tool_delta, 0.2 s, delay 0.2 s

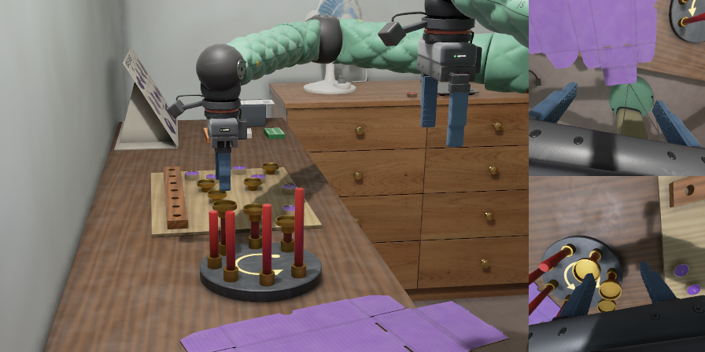R -79 393 1319, 0 100 0, -15 0 99, 64. L 246 224 1000, 0 100 0, -8 0 100, 110. Base. Camera 548, 0 28 96, 100 0 0

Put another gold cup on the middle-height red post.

R495603516500500500500 L500501500 B500500500
